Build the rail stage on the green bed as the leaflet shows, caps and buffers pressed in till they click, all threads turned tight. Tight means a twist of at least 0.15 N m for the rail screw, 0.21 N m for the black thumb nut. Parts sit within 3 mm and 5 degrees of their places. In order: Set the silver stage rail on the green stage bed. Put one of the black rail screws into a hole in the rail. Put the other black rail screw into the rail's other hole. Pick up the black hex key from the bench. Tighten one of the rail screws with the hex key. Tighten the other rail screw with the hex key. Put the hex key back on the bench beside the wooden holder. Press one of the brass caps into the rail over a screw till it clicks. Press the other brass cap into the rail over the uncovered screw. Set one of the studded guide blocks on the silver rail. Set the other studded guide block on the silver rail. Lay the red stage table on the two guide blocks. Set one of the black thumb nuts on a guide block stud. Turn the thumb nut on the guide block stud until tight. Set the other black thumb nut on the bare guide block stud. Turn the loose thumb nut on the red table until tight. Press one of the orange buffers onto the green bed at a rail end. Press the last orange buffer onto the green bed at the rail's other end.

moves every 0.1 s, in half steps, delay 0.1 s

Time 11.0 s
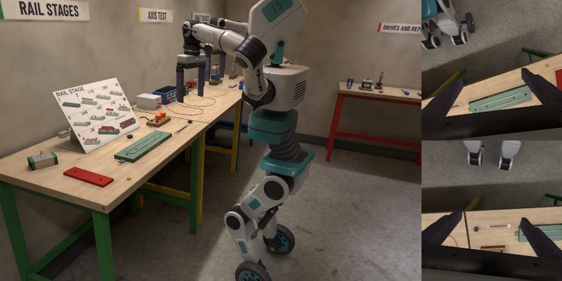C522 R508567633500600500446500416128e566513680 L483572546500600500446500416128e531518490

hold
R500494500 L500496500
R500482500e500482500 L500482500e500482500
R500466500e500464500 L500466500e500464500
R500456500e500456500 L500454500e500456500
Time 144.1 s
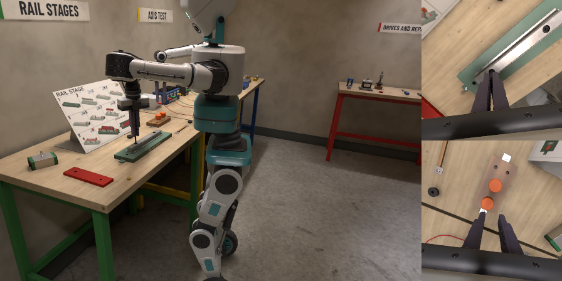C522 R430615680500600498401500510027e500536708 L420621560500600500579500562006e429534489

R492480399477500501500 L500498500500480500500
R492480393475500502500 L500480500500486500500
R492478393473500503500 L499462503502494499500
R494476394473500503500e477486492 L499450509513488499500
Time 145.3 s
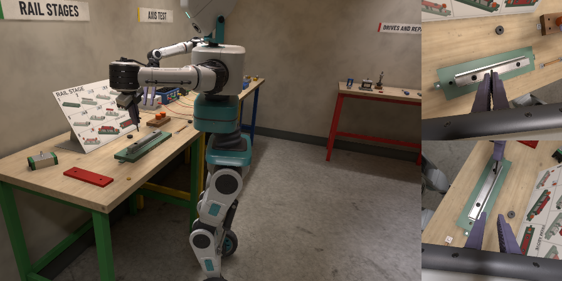C522 R424600612495584445401500510024e481532701 L420608568504591541539460583006e438538468

R493480401471500504500 L501476519533474482500
R493492422477500503500 L502476521533476480500
R494506446488500503500 L501478519530480479500
R497514473 L500486511519488488500
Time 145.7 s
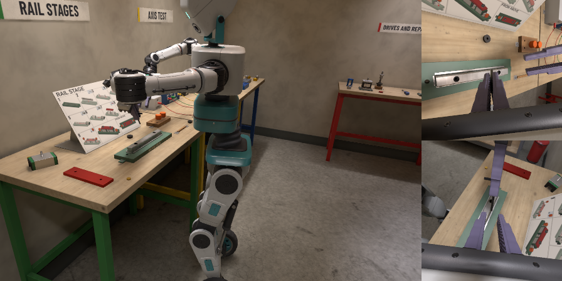C522 R422597591493572431401500510024e472534696 L421603573506577564515436575006e444545460

R500518494
R501512502 L501500502
hold
hold
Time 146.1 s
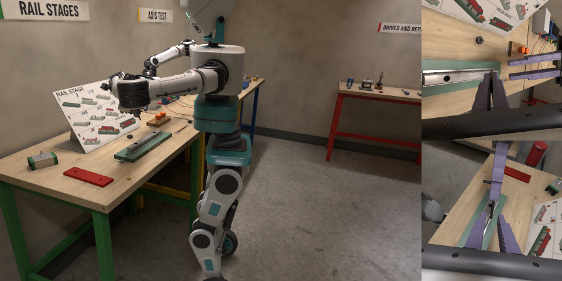C522 R422599587493571430401500510024e469536695 L421601574507571571507429570006e446547458

R500500500
R499502498
R498510490
R497520482e480500484
R497524477e476496480
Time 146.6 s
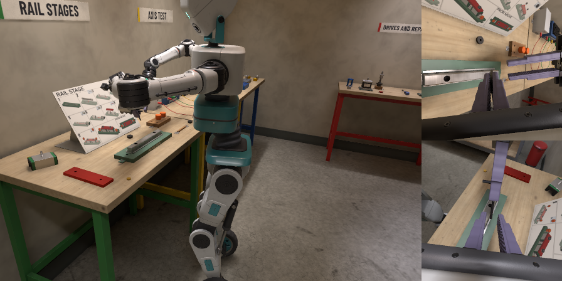C522 R422600586493571430401500510024e469536694 L421601574507571570507429570006e446547458

R499524477e476504480
R497524477e480508484
R496524480e480506483 Le498494501
R499514487
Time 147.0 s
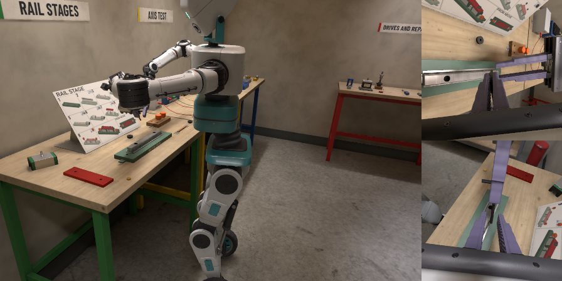C522 R421606581493571430401500510024e464536690 L421601574507571570507429570006e446547458

R500504496
hold
R500500500500500500476
hold
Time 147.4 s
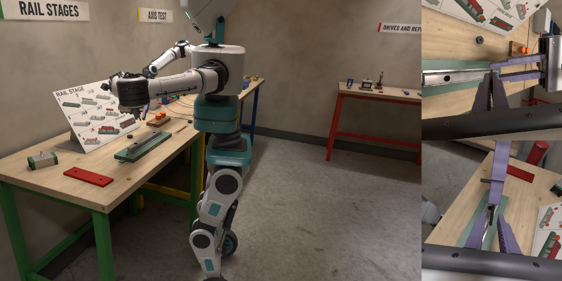C522 R421608580493571430401500510024e462537689 L421601574507571570507429570006e446546458

hold
hold
hold
hold
hold
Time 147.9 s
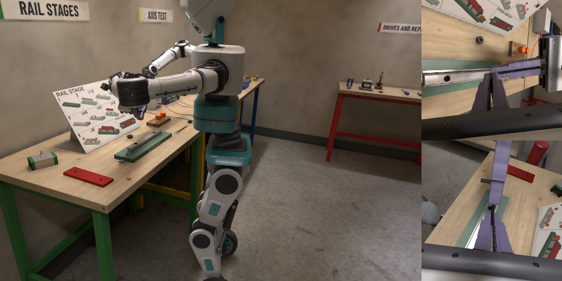C522 R421608580493571430401500510005e462537689 L421601574507571570507429570006e446546458

hold
L500500500500500500523
hold
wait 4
L500490489
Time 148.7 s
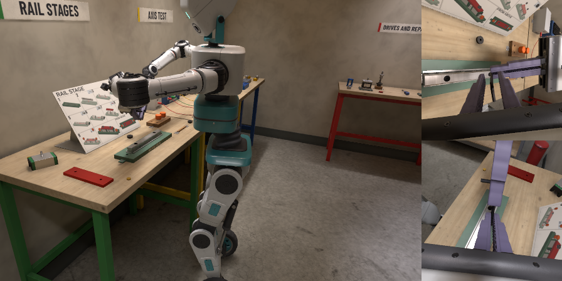C522 R421608580493571430401500510005e462537689 L421601574507571570507429570029e446546458

L498470470
L497452456
L496446450
L495460441496500500500
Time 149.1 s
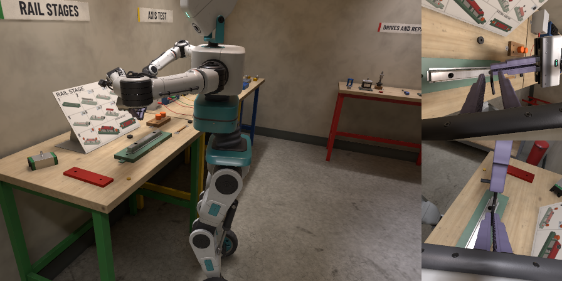C522 R421608580493571430401500510005e462537689 L420597570507571570507429570029e450545454

L492488430487500499500
R499496509 L490514415478498500500e530486479
R498488525501498502500 L489526403474498500500e531486480
R497488538506484515500 L488530394470498500500e529492481
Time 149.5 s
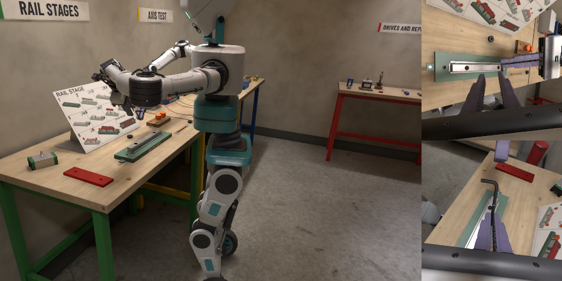C522 R421607580493571430401500510005e463536689 L418592553506577564507436577029e458542448

R497494540514462533500 L487528393470498500500e526496485
R496500543519448544500 L486528391470498502500e530492483
R494504548519444546500 L488530390470498502500
R496504556519442546500 L489528392470498502500
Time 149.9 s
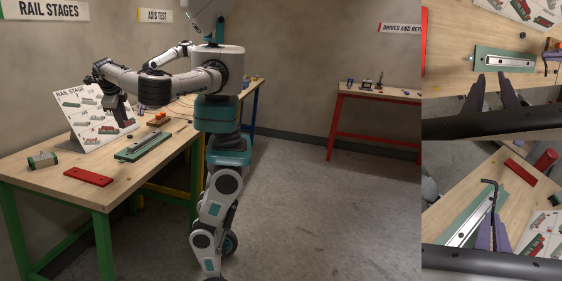C522 R420606589494575435404478485005e467537693 L416598529504589546506454589029e465540444

R495504561521440543500 L489526392470498502500
R494504563521438543500 L486526391470498502500
R494504563520436542500e518498512 L486528391468498502500
R494504563518436538500e517492510 L490526394468498502500
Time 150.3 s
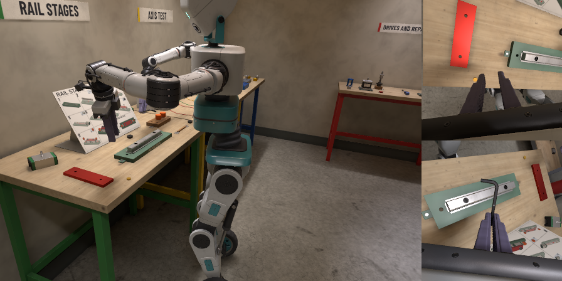C522 R419607602494583444433455441005e471538696 L413604505502597525505475597029e470541441

R493504566519436535500 L489524396467498503500
R493504566519434535500 L490528411473498503500
R495504565518432533500 L492530436483498501500
R497506564520430531500 L495528463
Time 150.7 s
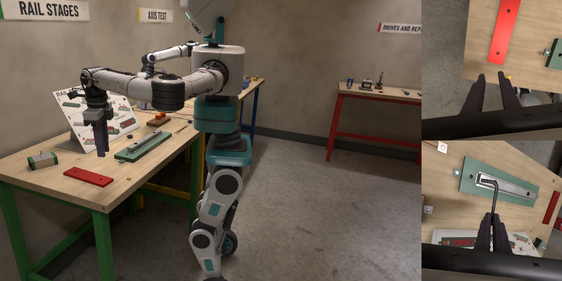C522 R418608617495589454484454413005e476538699 L410610482500600503504497600029e474542440

R494504563519430529500 L498524486
R494504563518430527500e508494503 L498518496
R493502566520428526500
R495502565518428523500
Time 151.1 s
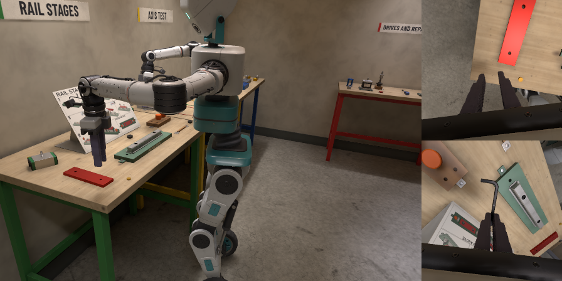C522 R417609631497593464541469414005e479538700 L410615477500600500503500600029e474543439

R495504565517428521500 L501500502
R495504565519426518500
R493502566518426516500
R495502565517426515500e508492503
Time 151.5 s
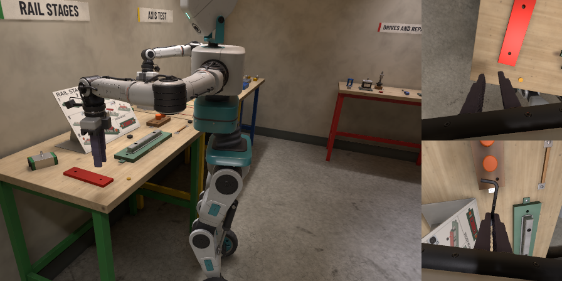C522 R416609646498597476584489447005e481539702 L410615477500600500503500600029e474543439

R495504565518426512500
R495504561517424510500
R496508556517424508500
R494512552516424506500
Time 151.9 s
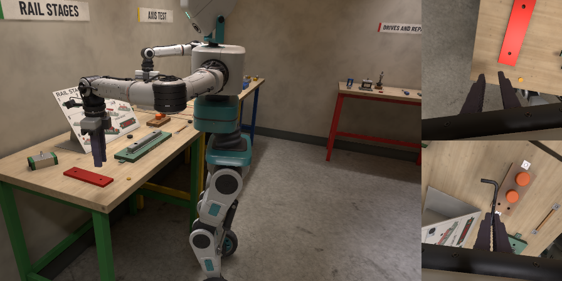C522 R415610660499599488600501501005e482538702 L410615477500600500503500600029e474543439

R496516547516424502500
R497528540513440501500
R496544536507468501500e500504500
R497562529503490501500
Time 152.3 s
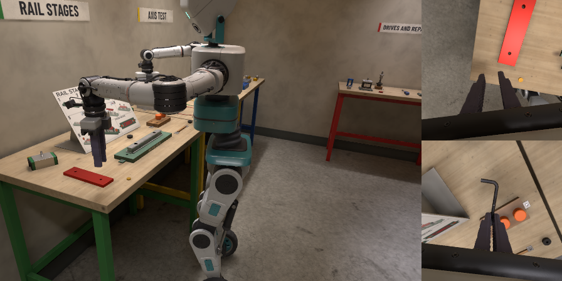C522 R414614670500600499586500552005e482540702 L410615477500600500503500600029e474543439

R498576516
R500580504
R500574500
R500558500
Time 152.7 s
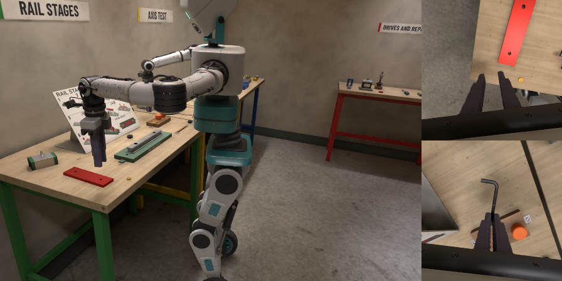C522 R414630675500600500583500556005e481544702 L410615477500600500503500600029e474543439

R500536500
R500516500
R500506500
hold
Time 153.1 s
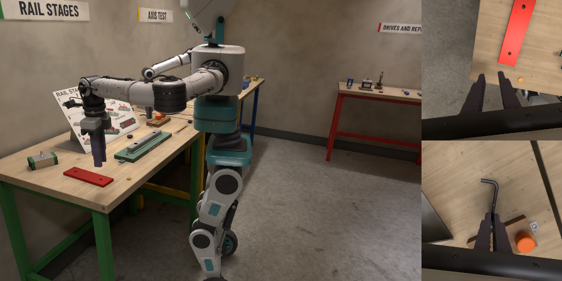C522 R414639675500600500583500556005e480547701 L410615477500600500503500600029e474543439

hold
hold
R499506498
R499512498
R500514500
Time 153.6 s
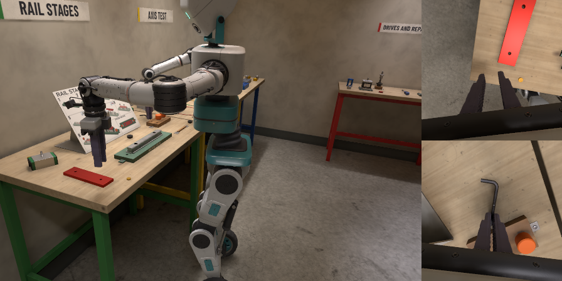C522 R414640675500600500583500556005e479547701 L410615477500600500503500600029e474543439

R500514500500500500517
hold
hold
hold
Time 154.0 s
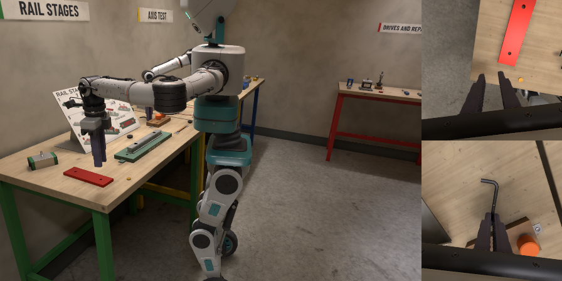C522 R414642674500600500583500556005e479548701 L410615477500600500503500600029e474543439

hold
hold
R501496502 L503502503500502500500
R503472503 L516516522500510500500
R509446505 L531532541500518500500
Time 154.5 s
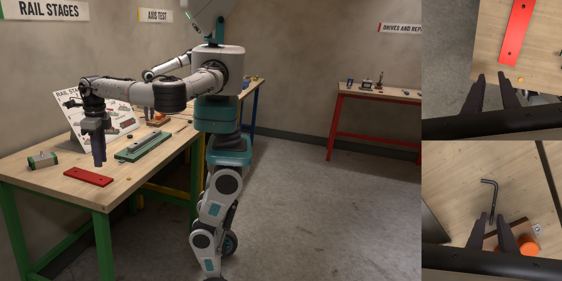C522 R414642675500600500583500556022e479548701 L410615478500600500504500600029e474543439

R525428513e536472519 L543544556500524500500e497502499
R544422523e555470522 L549550564500530500500e494504500
R554416529 L548548562500534500500e486506504
R556418530 L542544554500532500500
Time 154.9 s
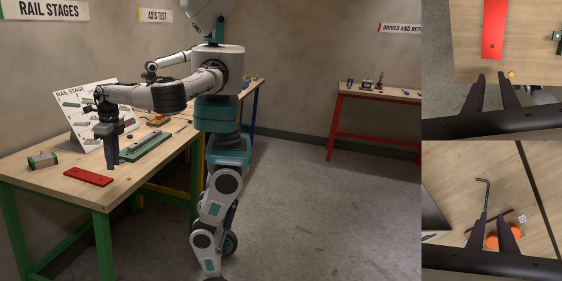C522 R419627678499600500583500555022e487543705 L419625489500600500522500598029e473544440

R548438527 L531542543503520501500
R537464521 L524542531502508499500
R520492511 L511534517
R505510502 L502524506
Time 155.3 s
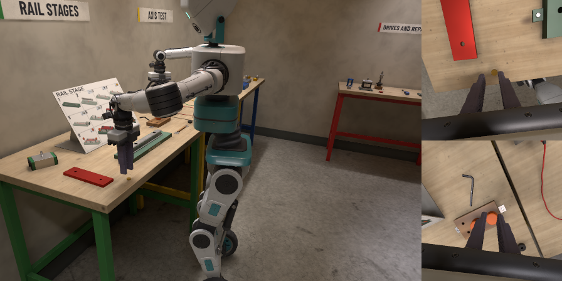C522 R430614683499600500583501555022e501541708 L426634499500600500537500593029e470546441

R501512502
L499502498
R500500500
hold
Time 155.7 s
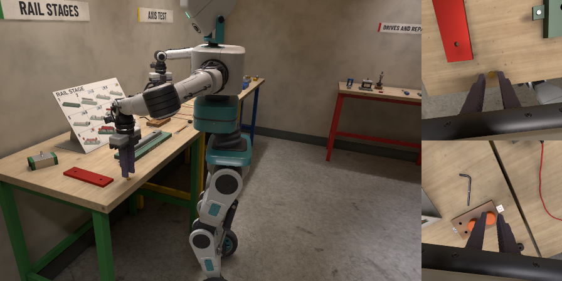C522 R430615684500600500583500556022e501542708 L427637499500600500537500593029e469547442

L500502500
L500518500
L501532502
L501524502
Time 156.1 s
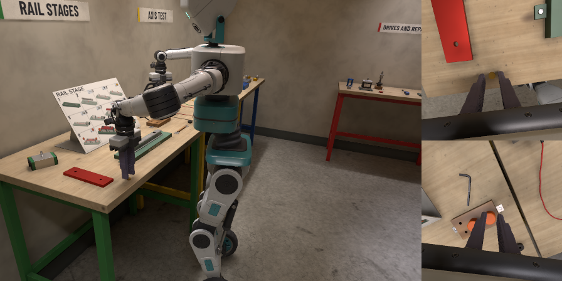C522 R430615684500600500583500556022e501542708 L427640499500600500537500593029e469548442

L500508500
hold
hold
L500500500500500500472
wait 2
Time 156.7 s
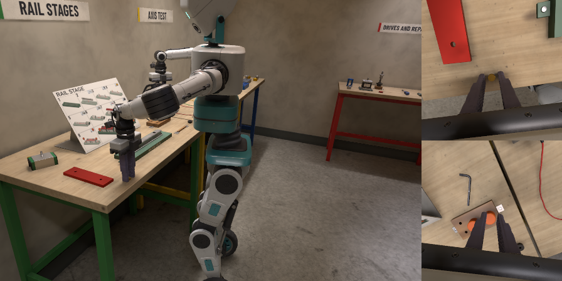C522 R430615684500600500583500556022e501542708 L427642500500600500537500593029e468549442

hold
hold
hold
L499488503
L499468507
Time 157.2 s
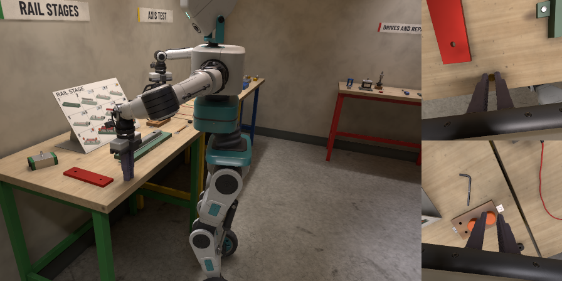C522 R430615684500600500583500556022e501542708 L427642500500600500537500593015e468549442

L497460529500506500500
L493464561500516500500
L490470585500522500500e427490544
L488470596500524500500
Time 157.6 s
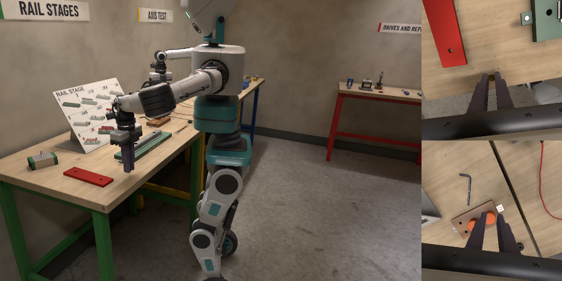C522 R430615684500600500583500556022e501542708 L426635507500600500542500591015e464548445

L487470599500526500500
L488472601500524500500
L488472601502524499500
L488470601502526499500
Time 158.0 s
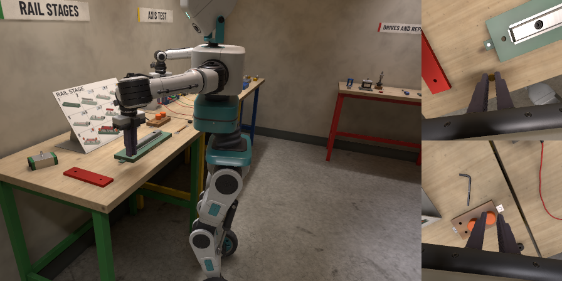C522 R430615684500600500583500556022e501542708 L423628528500600499559501581015e446546459

L488472601501526502500e441486581
L487474599501528502500e450484586
L491482586502524499500e462490575
L493496566502514499500
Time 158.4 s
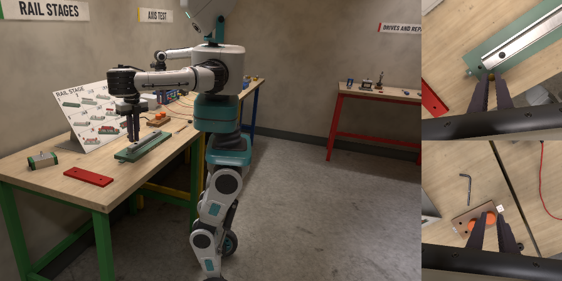C522 R430615684500600500583500556022e501541708 L421622550500600499574501567015e433543478

L496508541501506502500
L498516516
L499516503
L499508498502500499500
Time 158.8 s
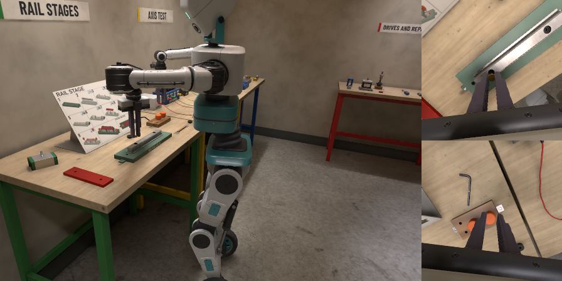C522 R430615684500600500583500556022e501542708 L420623560500600499579501562015e429544487

hold
L500500500
hold
L500510500
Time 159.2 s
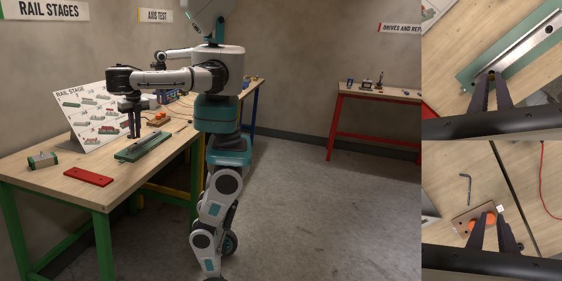C522 R430615684500600500583500556022e501542708 L420624560500600500579500562015e429544486

L500526500
L500534500
L500528500
L502518499
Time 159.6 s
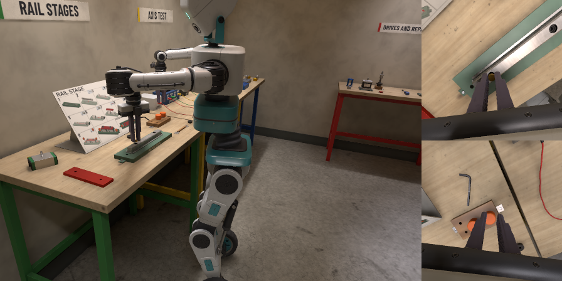C522 R430615684500600500583500556022e501542708 L420629560500600500579500562015e429547487

L500508500
hold
hold
hold
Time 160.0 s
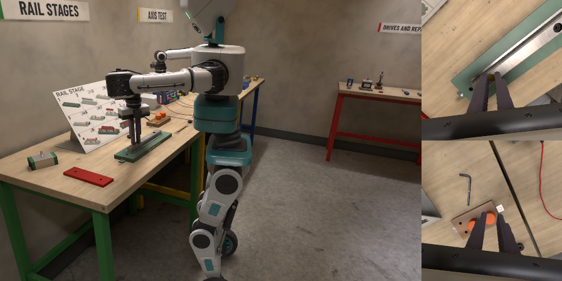C522 R430615684500600500583500556022e501542708 L420631560500600500579500562014e429548487

L500500500500500500510
L500500500500500500508
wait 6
L500496500
L500492500
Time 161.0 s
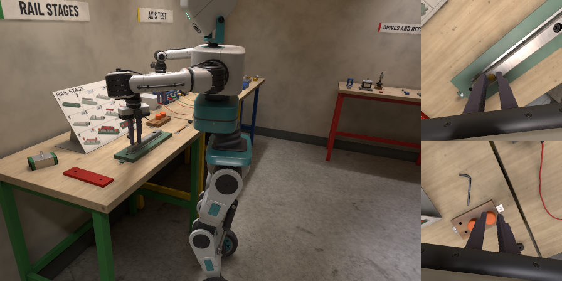C522 R430615684500600500583500556022e501542708 L420631560500600500579500562022e429548487

L500492500500500500478
L500496500
hold
hold
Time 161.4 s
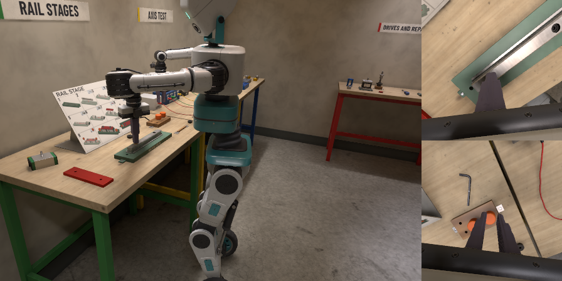C522 R430615684500600500583500556022e501542708 L420630560500600500579500562000e429548487

L500502500
L500506500
L500518500
L500532500
L500536500
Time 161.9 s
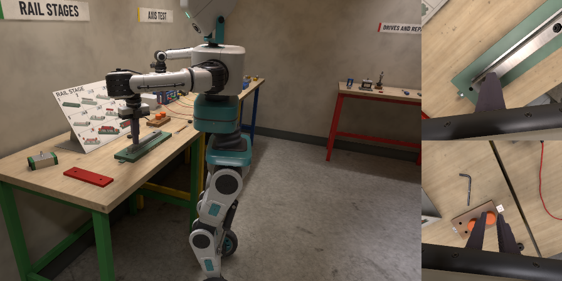C522 R430615684500600500583500556022e501542708 L420631560500600500579500562000e429548487

hold
hold
hold
hold
